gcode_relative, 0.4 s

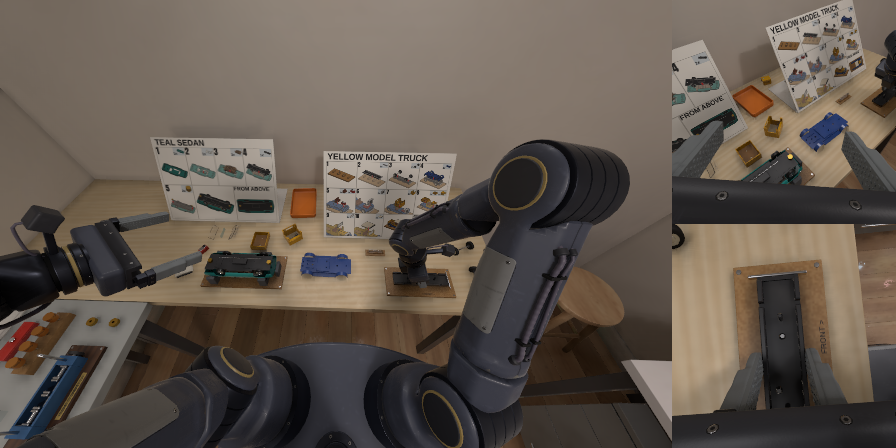R 373 -250 838, -1 -41 -91, -100 1 1, 39. L 290 305 1144, 71 -55 -44, -66 -74 -13, 110. Base. Camera 47 3 1497, 63 2 -78, 3 -100 0

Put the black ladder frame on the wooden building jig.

T1 G91 G1 X-0.6 Y-0.7 Z2.7 A0.0 B0.0 C0.0 S51.9
